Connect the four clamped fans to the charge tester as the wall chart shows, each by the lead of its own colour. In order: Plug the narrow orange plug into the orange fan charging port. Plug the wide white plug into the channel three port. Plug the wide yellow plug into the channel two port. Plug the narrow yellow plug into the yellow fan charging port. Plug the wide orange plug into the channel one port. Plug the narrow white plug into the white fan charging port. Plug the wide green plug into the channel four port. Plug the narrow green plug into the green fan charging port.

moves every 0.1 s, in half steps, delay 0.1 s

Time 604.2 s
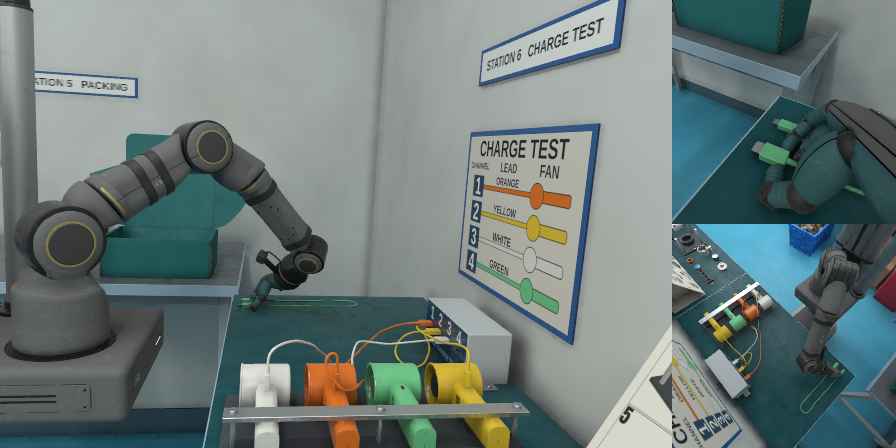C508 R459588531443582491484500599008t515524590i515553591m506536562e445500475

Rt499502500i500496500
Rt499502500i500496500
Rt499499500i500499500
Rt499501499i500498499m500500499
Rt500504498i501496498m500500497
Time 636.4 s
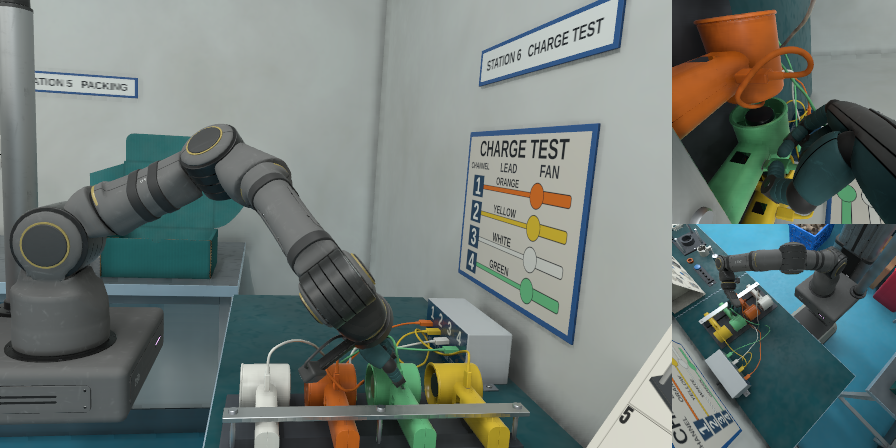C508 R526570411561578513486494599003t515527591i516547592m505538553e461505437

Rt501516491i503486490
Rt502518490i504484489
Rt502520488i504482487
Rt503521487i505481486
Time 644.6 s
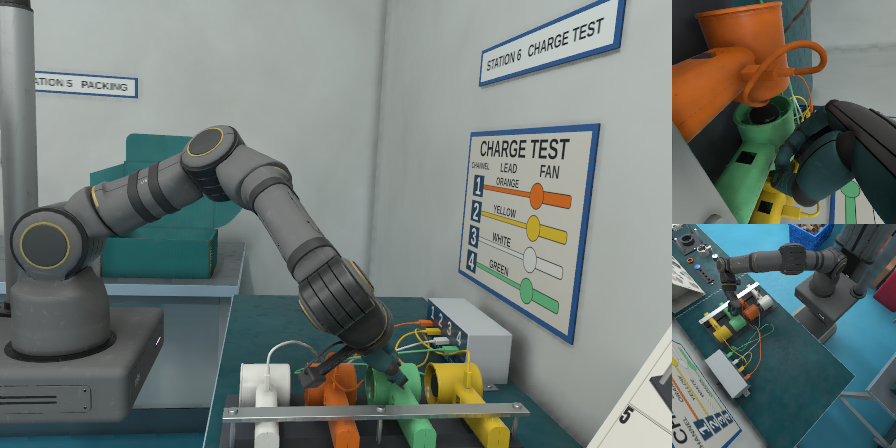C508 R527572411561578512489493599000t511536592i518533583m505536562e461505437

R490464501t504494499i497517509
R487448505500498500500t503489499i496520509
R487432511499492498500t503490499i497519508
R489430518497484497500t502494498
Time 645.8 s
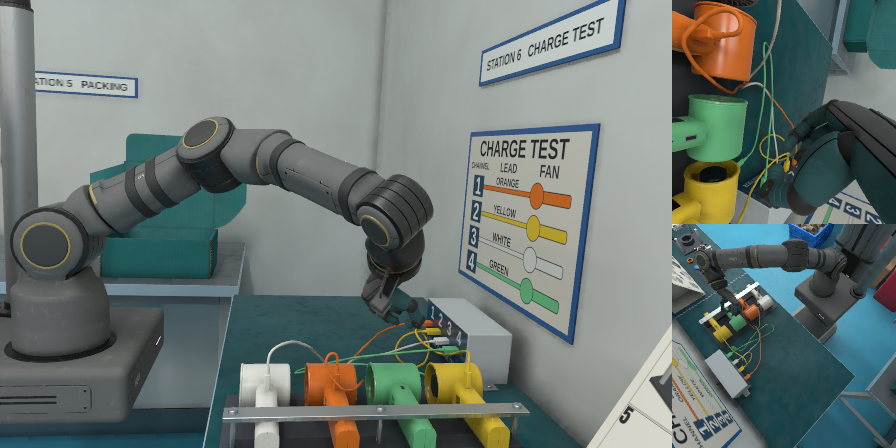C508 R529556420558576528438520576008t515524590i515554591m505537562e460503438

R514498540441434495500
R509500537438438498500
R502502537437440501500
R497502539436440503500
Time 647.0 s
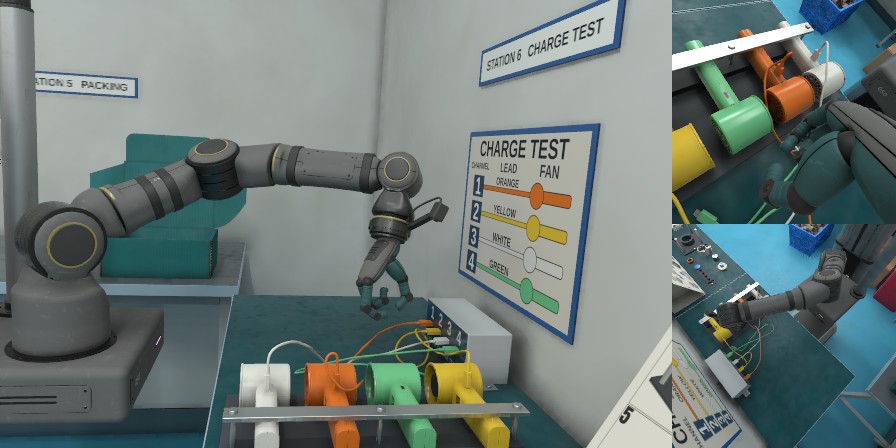C508 R525559439540592493423529443008t515524590i515554591m505537562e448510479

R459512533460422512500e410548601
R456510532466420512500e401536587
R455510530474418511500e396526572
R454512527481420511500e396508555
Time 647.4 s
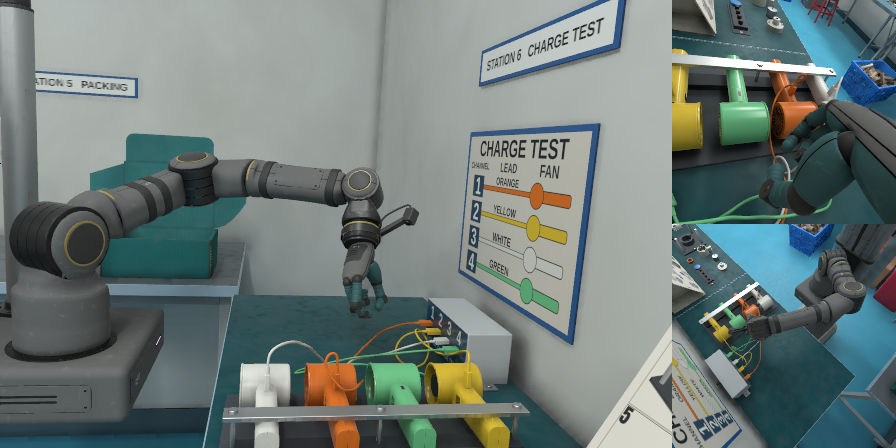C508 R519561444537592490455509411008t515524590i515554591m505537562e433516494

R459520523486428509500e408498538
R466528518492440507500
R479544512496460506500
R487556506499478504500
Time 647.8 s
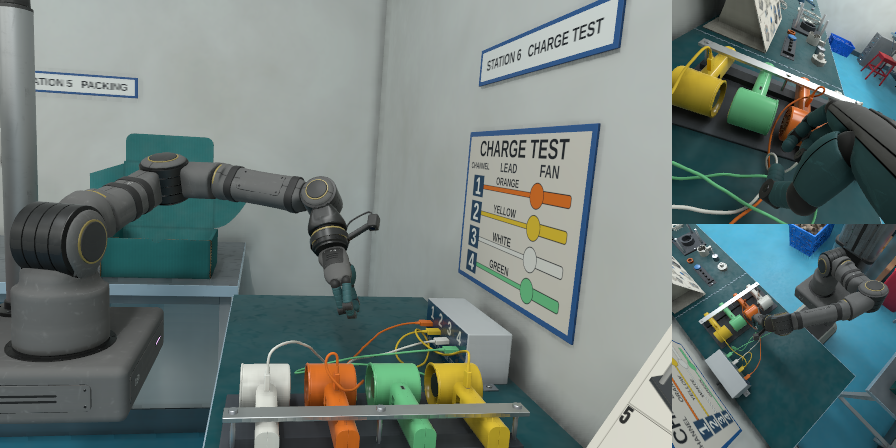C508 R512564448535594498493501400008t515524590i515554591m505537562e419515499

R496564501499490503500
R498564501
R499552498
R499538498
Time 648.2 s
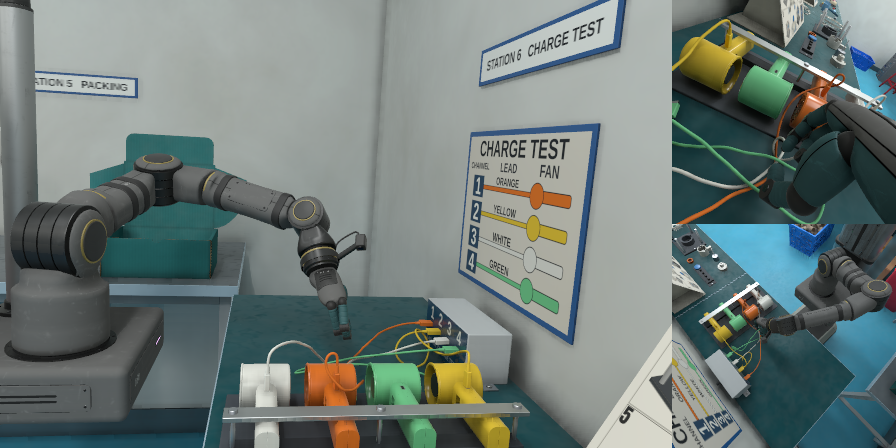C508 R511573449534594500500500400008t515524590i515554591m505537562e419517499

R501522497
hold
hold
hold
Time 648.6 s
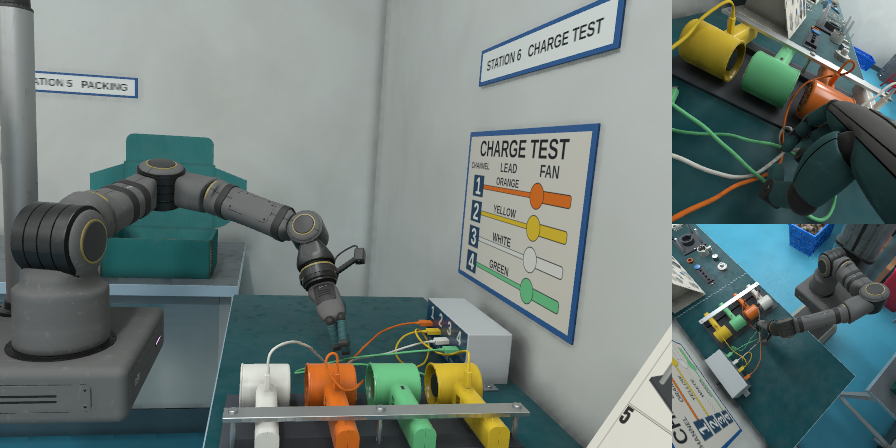C508 R511578449534594500500500400008t515524590i515554591m505537562e420519500

R499500498
hold
R505500496503496501500t500501500i500499500
R516500492507490502500t500504499i500496499m500500499
R527502486514482504500t500501500i500499500m500500501
R536504481519474506500t500504499i500497499m500500499
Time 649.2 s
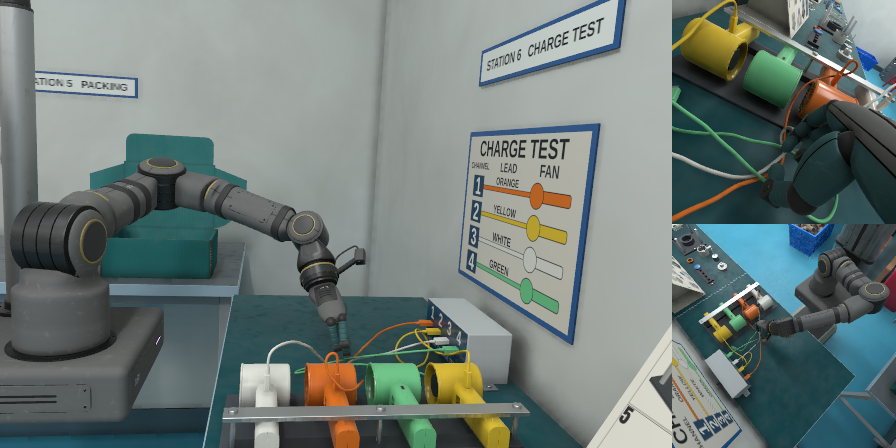C508 R512578448533594502503502400006t515526590i515552591m505536562e422517498

R537508479519470506500t500499501i500501501m500500501
R536510481517472505500
R527512486514480504500
R518516492509486501500
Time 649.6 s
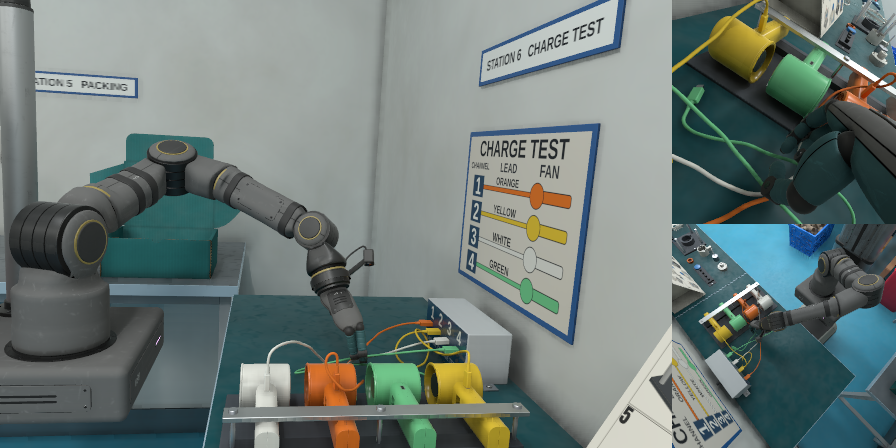C508 R517580446529594515516511402005t515527590i515552592m505536562e428510493

R511518496506492500500
R508518497504494501500
R504514499503496501500
hold
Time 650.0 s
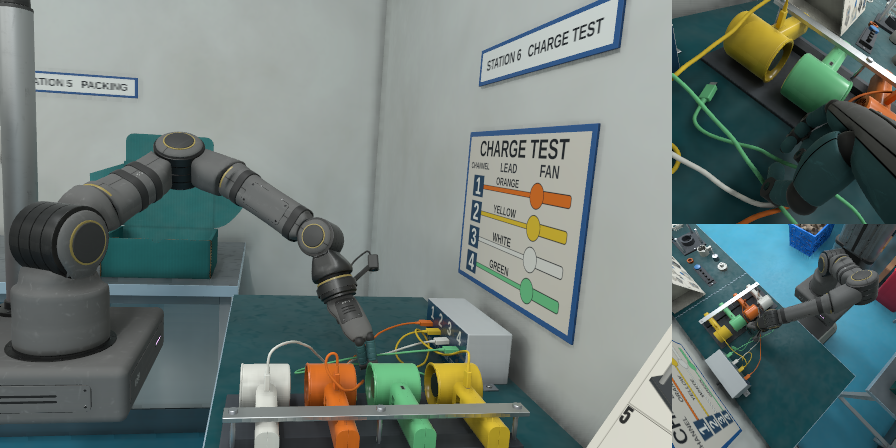C508 R520582446527594521522515404006t515526591i515553592m505536562e432507490

hold
hold
hold
hold
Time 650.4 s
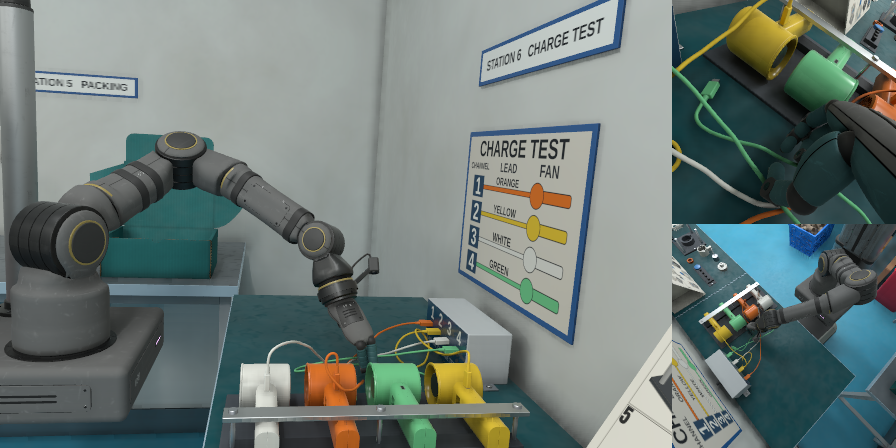C508 R520583446526594522523516404006t515526591i515553592m505536562e432507489

R501500497
hold
R501500496
hold
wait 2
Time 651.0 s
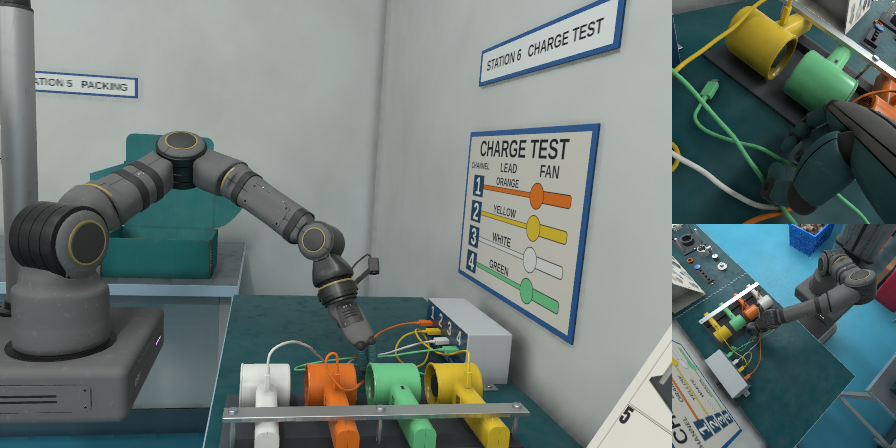C508 R520583445526594522523516404006t515526591i515553592m505536562e432507489

hold
Rt500503500i500497500
Rt500505500i500495500
Ri500495500
Ri501495500
Rt500502500i501495500
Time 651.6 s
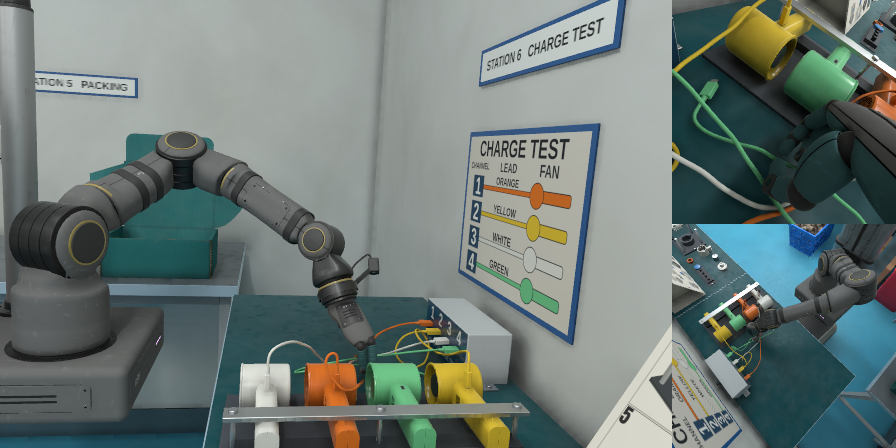C508 R520583445526594522523516404000t515530591i515548592m505536562e432507489

Rt500503500i501495500
Rt500503500i501495499
Rt500504500i500495499
Rt500505500i500495498
Rt500505499
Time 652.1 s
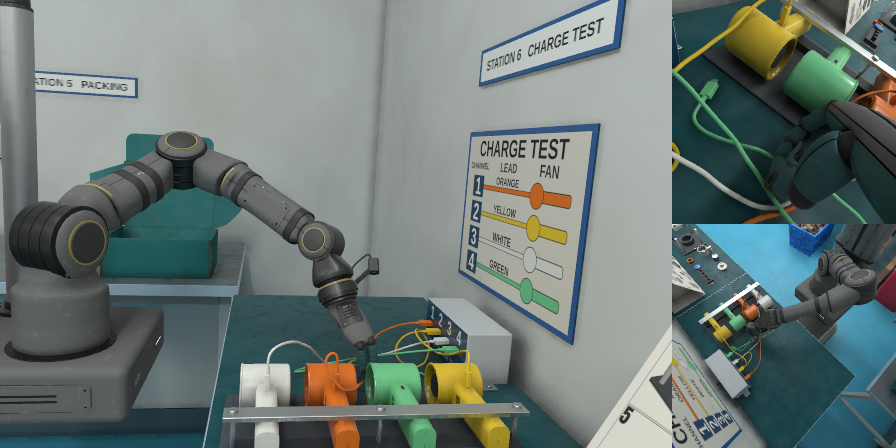C508 R520583445526594522523516404000t514532592i516544593m505536562e432507489

Rt501503498i501496497
Rt501505496i502493495m500500498
Rt501508495i502491494m500500497
hold
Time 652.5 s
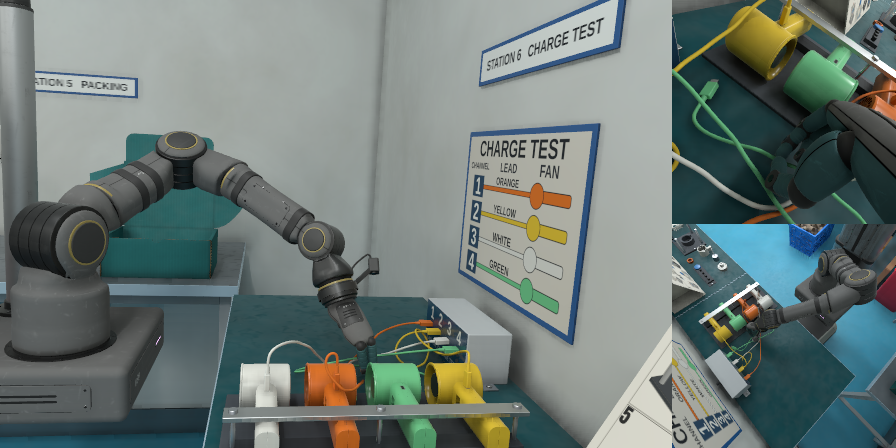C508 R520583445526594522523516404000t516533591i518543593m505536561e432507489

Rm500500497
Rm500500497
hold
Rm500500497
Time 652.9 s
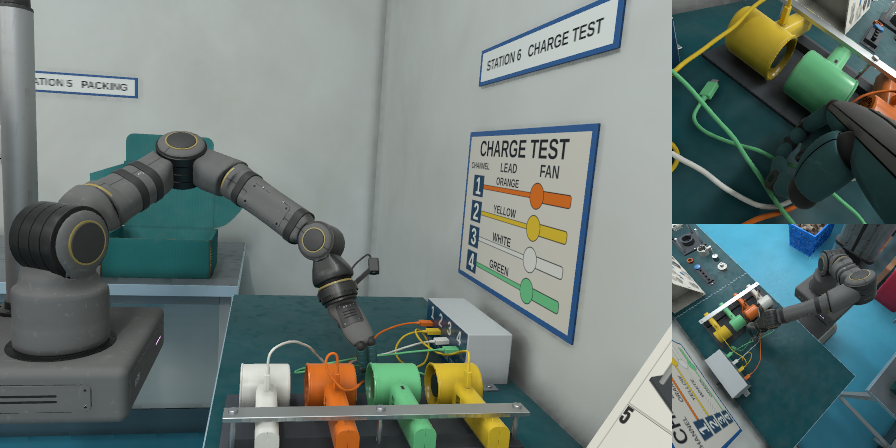C508 R520583445526594522523516404000t514533591i516543593m505537558e432507489

hold
R497494499m500500497
R491488499498502501500
R487480498496504501500
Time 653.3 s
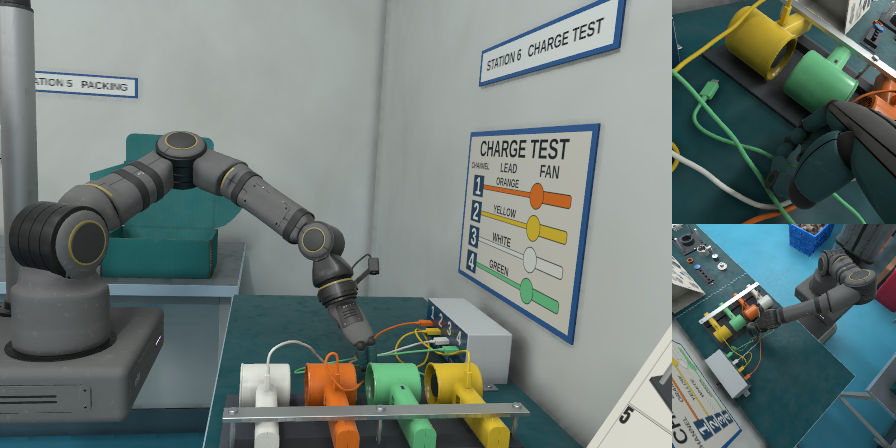C508 R520583445526594522523516404000t514533591i516543593m506537555e432506489

R483472500494506502500m500501499
R480468498492508503500m500501499
R478468499492508503500
R480472498
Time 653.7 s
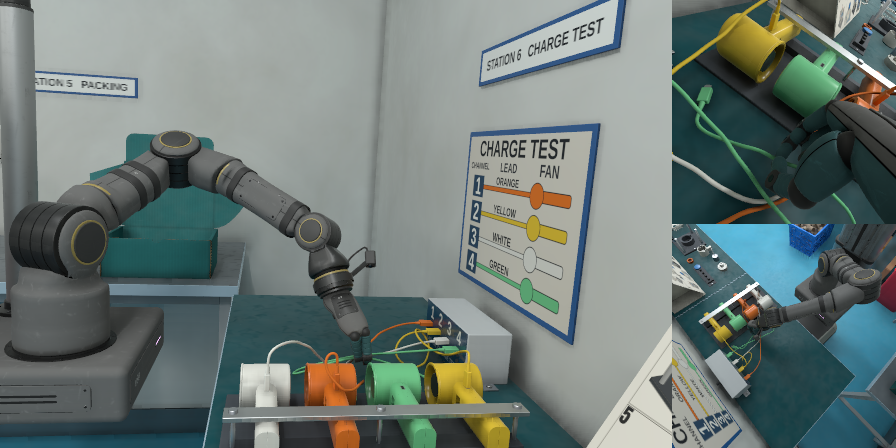C508 R517579445526595519520513403000t514533591i516543593m506537553e429506491

R487478498496504501500
R491486499
R496492499499502503500
hold
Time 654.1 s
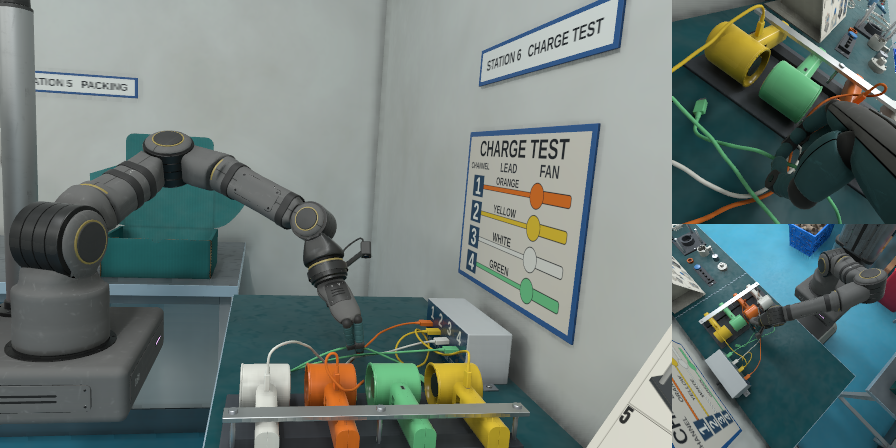C508 R514576445526595515517511402000t514533591i516543593m506538553e426506493

hold
hold
R501500497
hold
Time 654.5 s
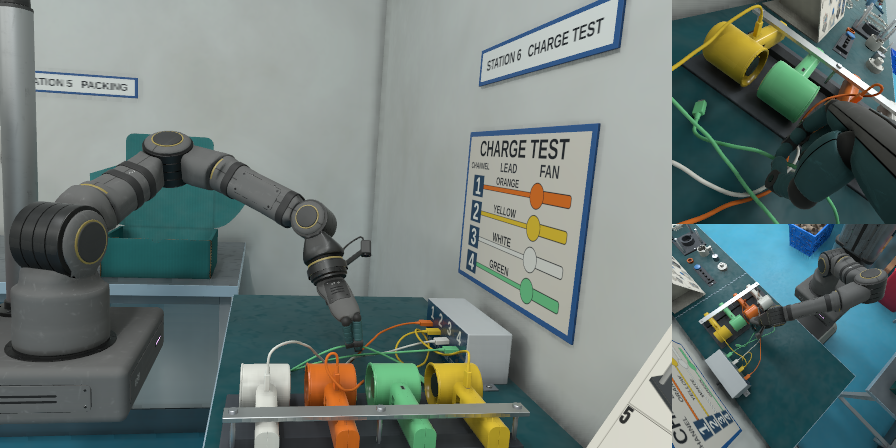C508 R514575445525596515517511402000t514533591i516543593m506538553e426507493

R497494499500502500500
R489484500498508501500
R479468501496514501500
R469452502494520502500
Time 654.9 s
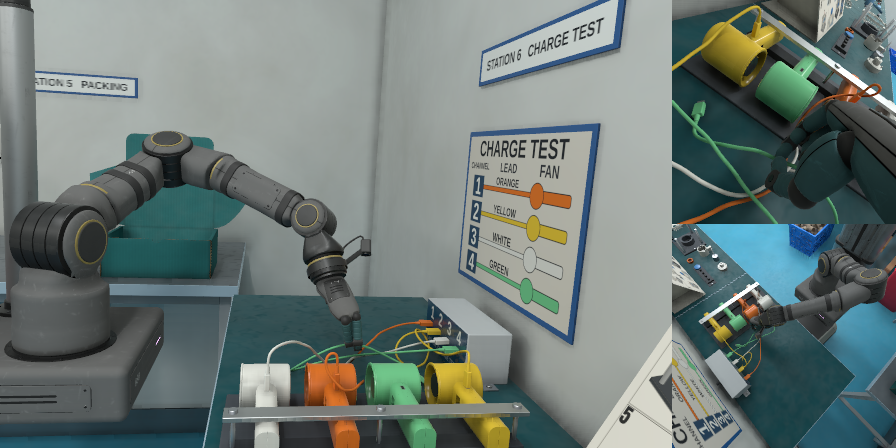C508 R514574445525596514515511402000t514533591i516543593m506538553e425507493

R460440501493524505500
R456434502493528505500
R451440506493532505500
R447450512492538501500
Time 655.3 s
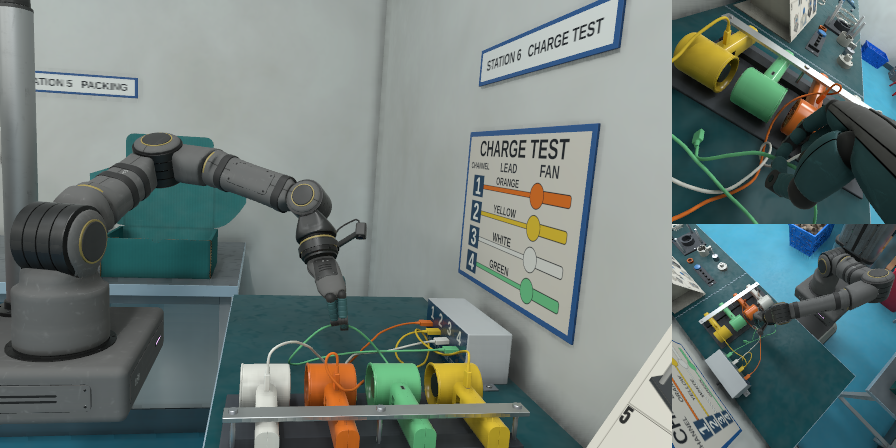C508 R508566445525596508503507400000t514533591i516543593m506538553e420507495

R442462516492542501500
R440470521491544499500
R443476520491542499500
R453482516493534498500
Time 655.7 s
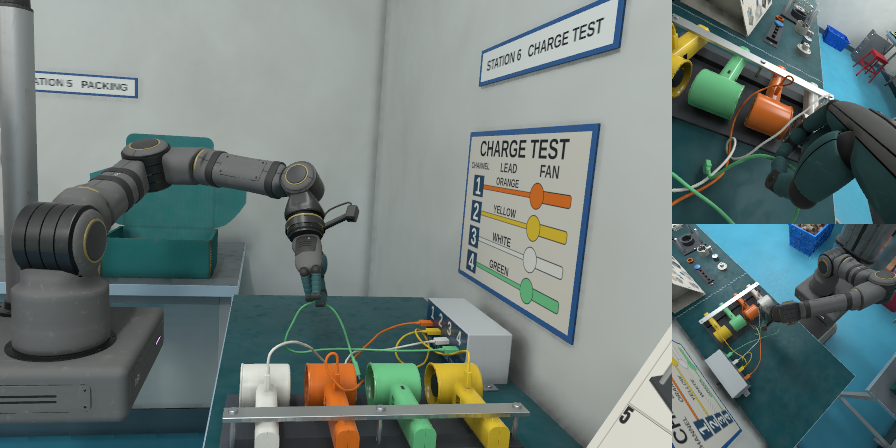C508 R498558448526596497478503402000t514533591i516543593m506538553e413512499

R466488512496524499500
R483494506498514501500
hold
hold
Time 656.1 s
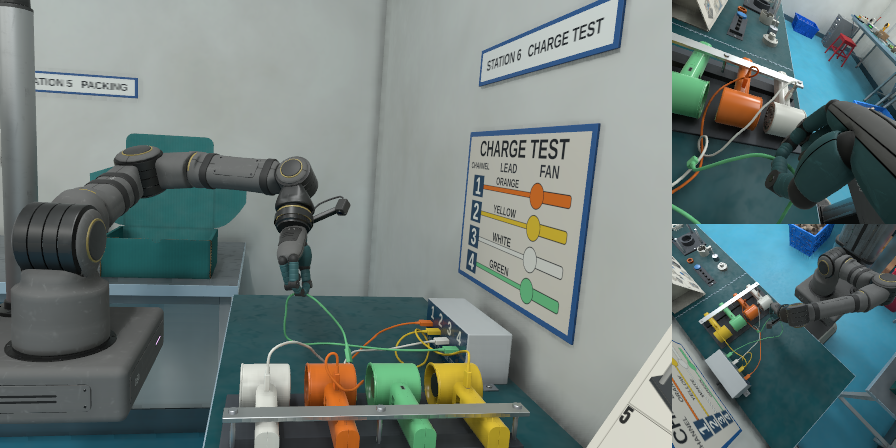C508 R492556449526596491466500406000t514533591i516543593m506538553e411514500

R499500498
hold
hold
hold
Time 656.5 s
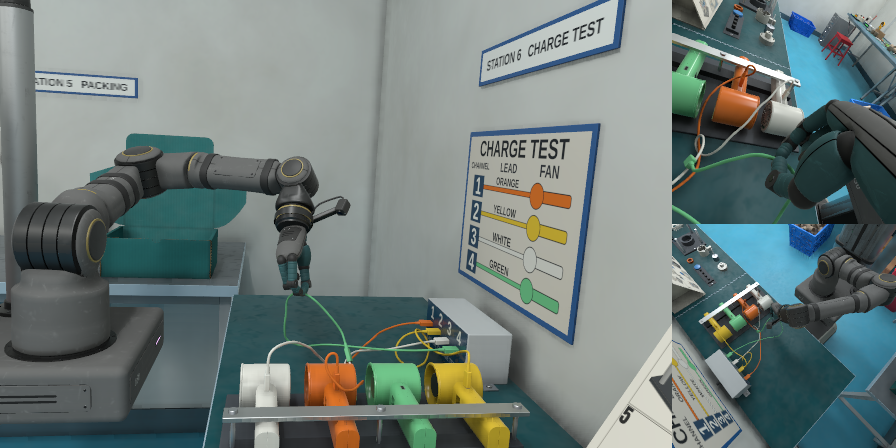C508 R492556449526596491465500406000t514533591i516543593m506538553e411514500

hold
hold
hold
R492494503500506500500
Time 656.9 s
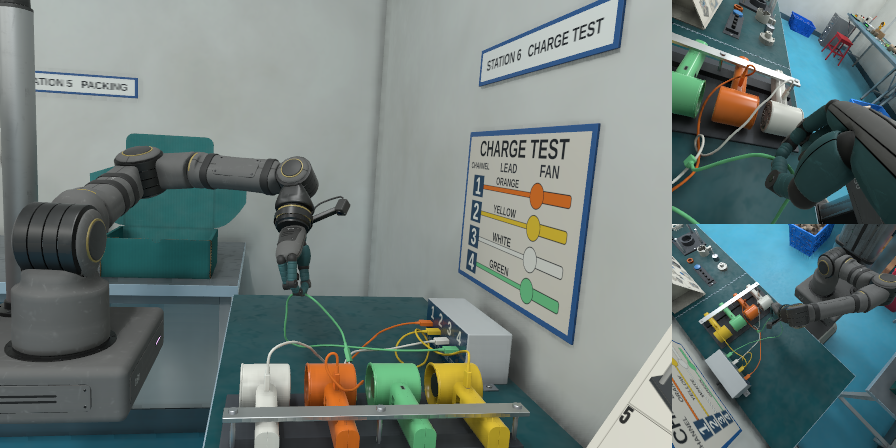C508 R492556449526596491465500406000t514533591i516543593m506538553e411514500

R481490511500514500500
R466484518500522500500
R454482527500528500500e479514507
R450492532499532498500
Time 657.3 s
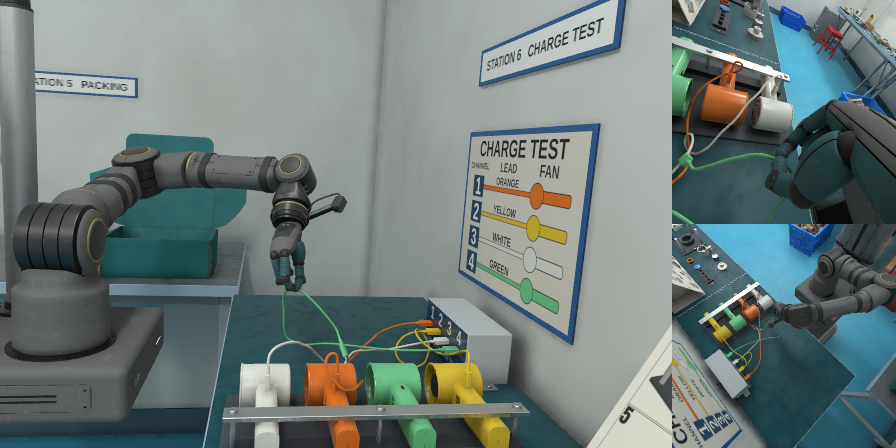C508 R487554452525596488456500410000t514533591i516543593m506538553e409514500

R448508539497534499500
R451524542497532497500
R456536543497532497500
R466546543497530497500
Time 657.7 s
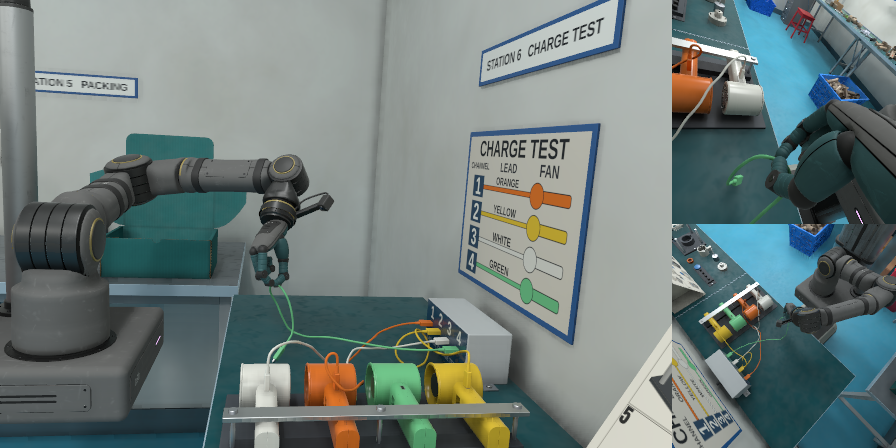C508 R479557459524595482441500420000t514533591i516543593m506538553e404519502

R476554542497526497500
R487560543497524497500
R491564541497522497500
R497564539497520497500
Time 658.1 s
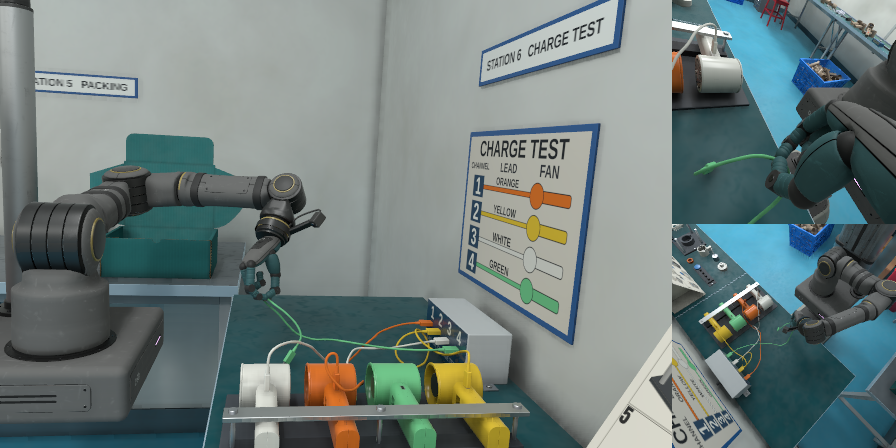C508 R476566466523594476430500429000t514533591i516543593m506538553e403525503

R499562539497518497500e510538505
R502562537497516497500e514536504
R504560537499514496500e516538503
R505558532499512496500e513532502
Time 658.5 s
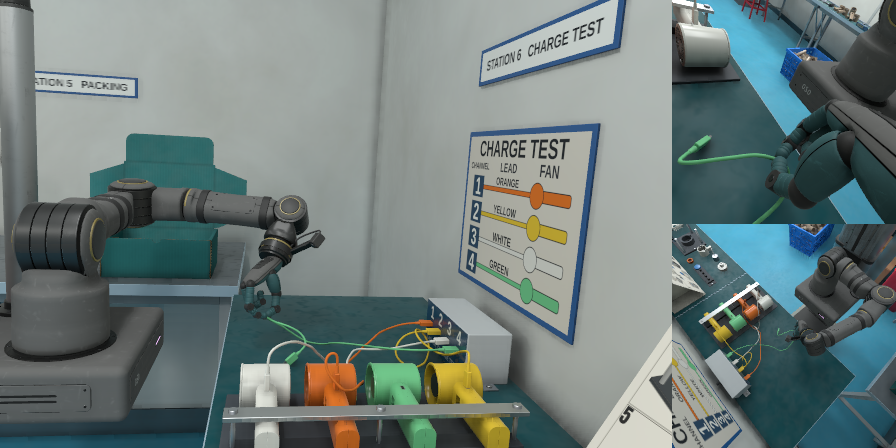C508 R476576472523593472423499436000t514533591i516543593m506538553e405531504

R506552530497510497500
R507546525497508497500
R507540521497508497500
R504532518497506497500
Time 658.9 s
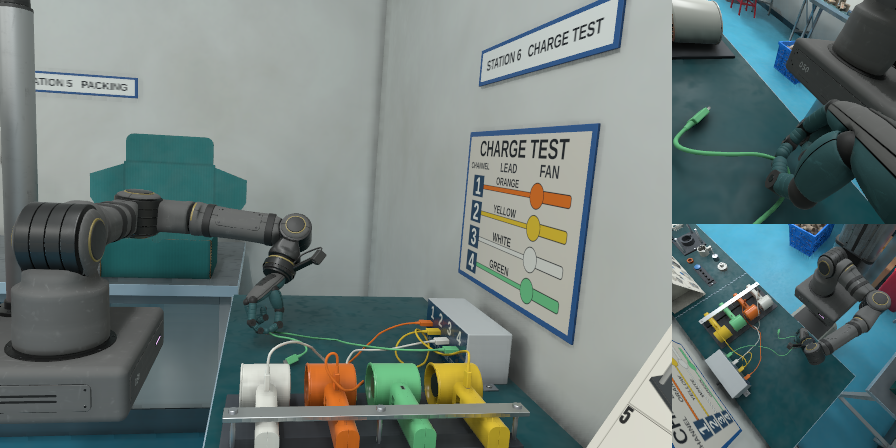C508 R476584476523592469420500440000t514533591i516543593m506538553e407534504

R504524511
R502516506
hold
hold
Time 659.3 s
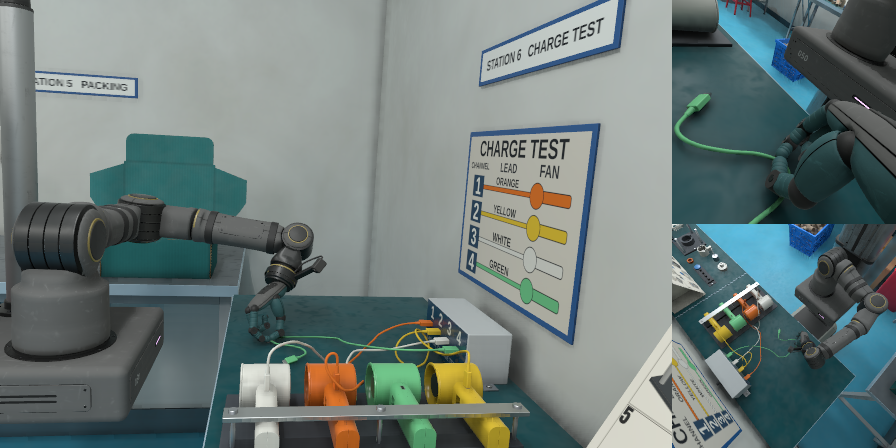C508 R477587478523591467419500442000t514533591i516543593m506538553e408537504

hold
hold
hold
hold
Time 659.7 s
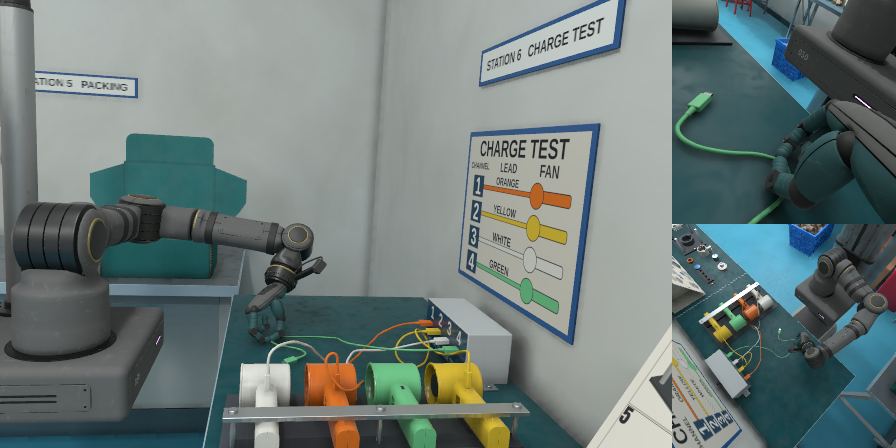C508 R477588478523591467419500442000t514533591i516543593m506538553e408537504

hold
hold
hold
hold
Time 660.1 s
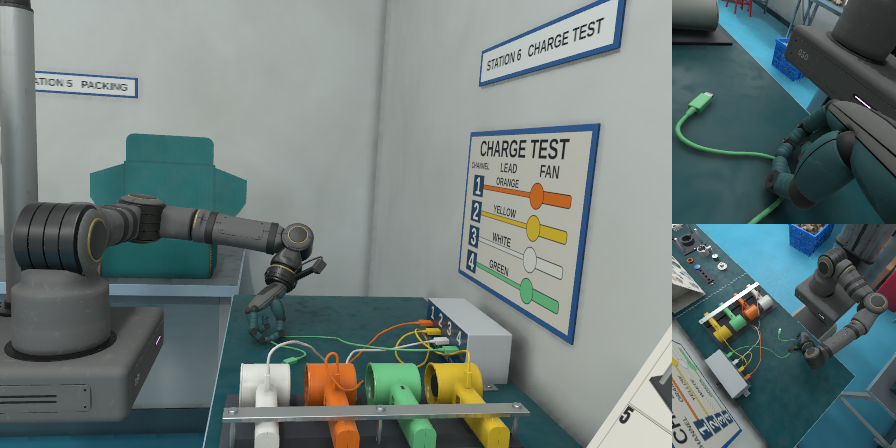C508 R477588478523591467419500442000t514533591i516543593m506538553e408537504

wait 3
Rt501506496i501494495
R502500499t500499499i500502498m500499502
Rt500489499i499513499m500499506
Rt500486500i498516499m500499508
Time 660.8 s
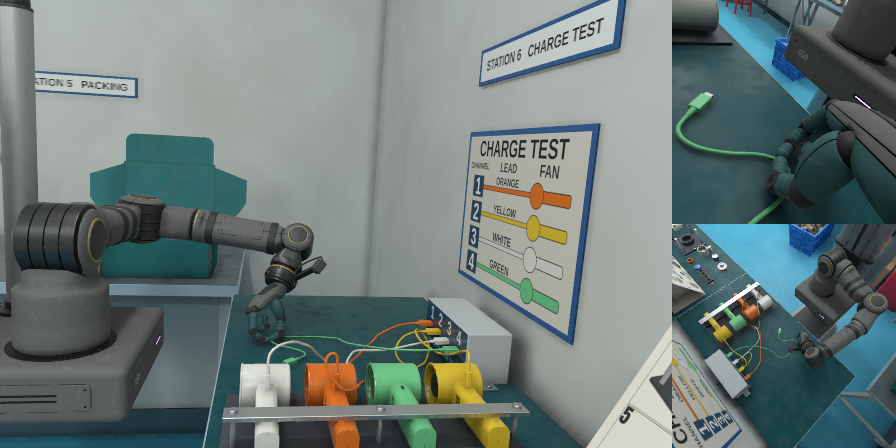C508 R477588478523591467419500442000t514532590i516545592m506537554e409537504

Rt499487500i498515500
Rt500493500i499508500m500500504
Ri500503500
Rt500499500
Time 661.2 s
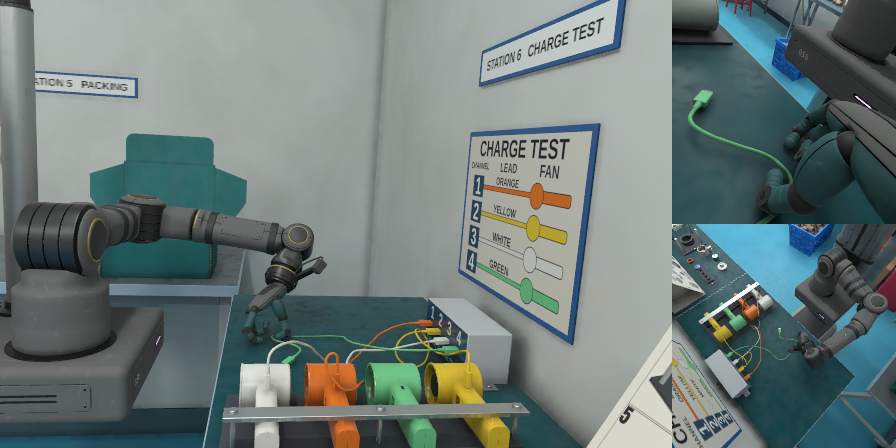C508 R477588478523591467419500442017t514519590i514561591m506536562e409537504

R502498499
R503498501
R504498501
R505500502
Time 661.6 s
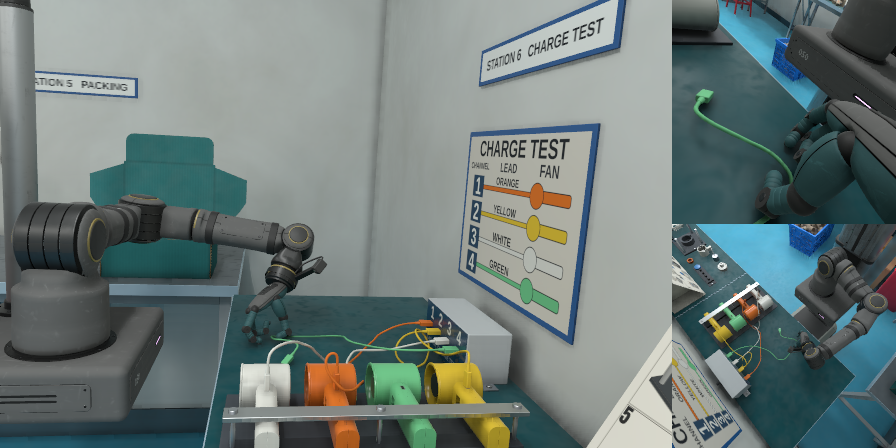C508 R477588478523591467419500442017t514518590i514561591m506536562e409537504

R505500502
R505500502
R504496501
R504490501
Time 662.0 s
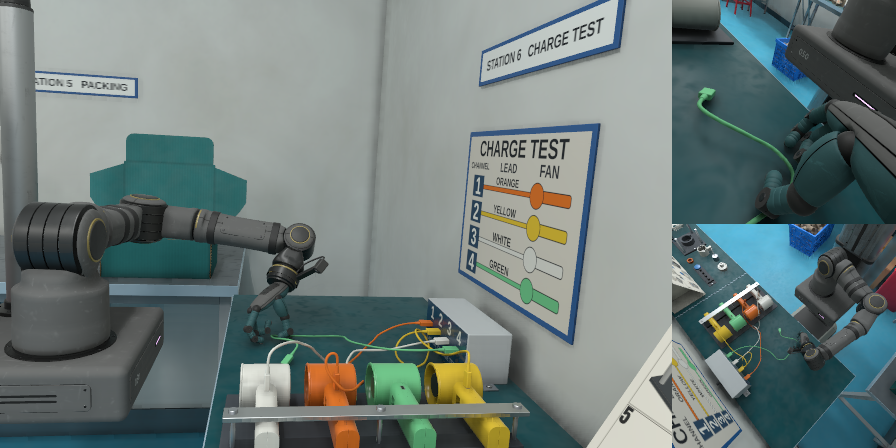C508 R478588479523591467419500442018t514518590i514561591m506536562e409537504

R504480501
R504468501
R502460499499504498500
R502452499501510496500
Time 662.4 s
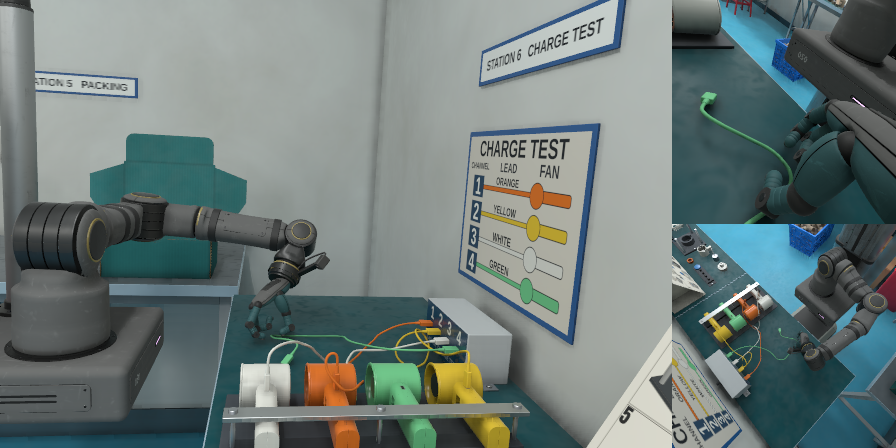C508 R478585479523591467419500442018t514518590i514561591m506536562e410535504

R499452498502524493500e511462496
R499458498502542489500e529450492
R501468496501558485500e542436486
R504478492501572485500e553428477
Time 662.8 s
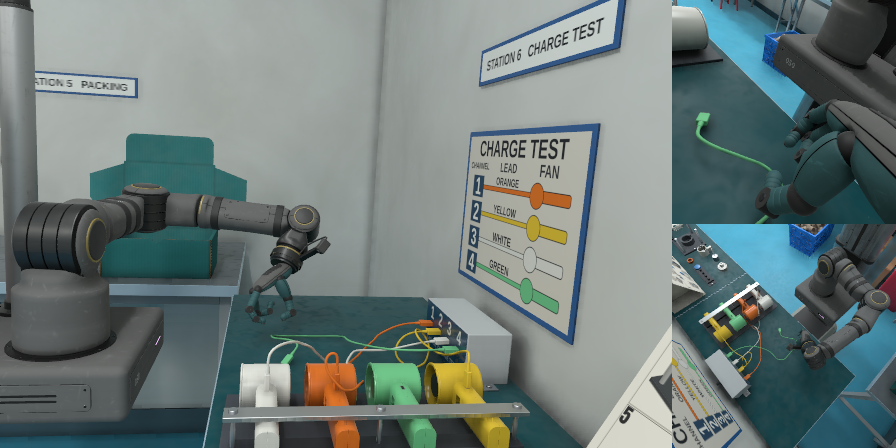C508 R478577479523591464411504455018t514518590i514561591m506536562e413527503

R508486487500580487500e570432469
R514494480498584494500e585436458
R521502474496586499500e596446448
R529508467494586506500e605458436
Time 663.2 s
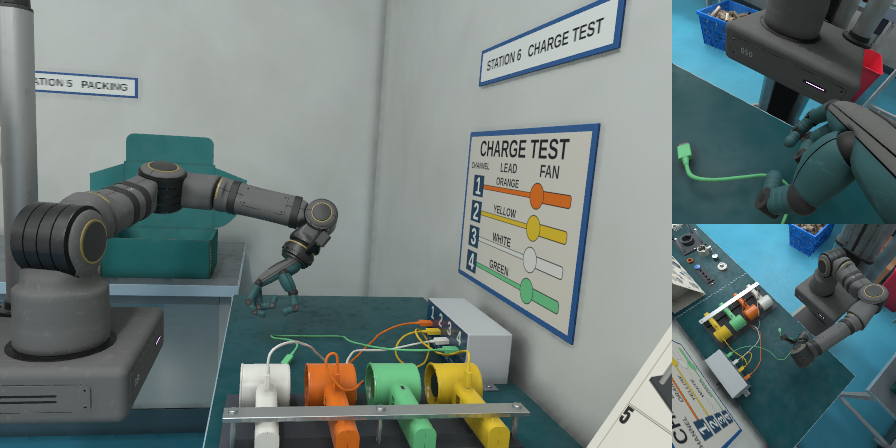C508 R479575477510589456401510497018t514518590i514561591m506536562e426517497

R534512458491584511500e614472425
R541512452489584517500e618488413
R545510446486580520500e615502403
R546508444484576522500e612508389
